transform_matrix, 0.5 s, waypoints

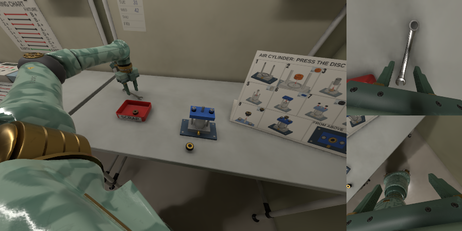R 464 -227 263, 0 0 -100, 0 -100 0, 110. L 460 622 32, 1 0 -100, 100 7 1, 46. Base. Head 42 44. Camera 182 55 395, 54 48 -69, 67 -75 0
right matrix: 1.000 0.000 -0.004 0.464 0.000 -1.000 -0.001 -0.227 -0.004 0.001 -1.000 0.263; gripper: 0.110
left matrix: -0.068 0.998 0.010 0.460 0.998 0.068 -0.001 0.622 -0.002 0.010 -1.000 0.032; gripper: 0.046
base: 0.000 0.000 0.000
head: 0.729 0.765

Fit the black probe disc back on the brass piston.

right matrix: 1.000 0.000 -0.004 0.464 0.000 -1.000 0.000 -0.227 -0.004 0.000 -1.000 0.263
left matrix: 0.199 0.980 0.006 0.446 0.980 -0.199 -0.008 0.530 -0.007 0.008 -1.000 0.061
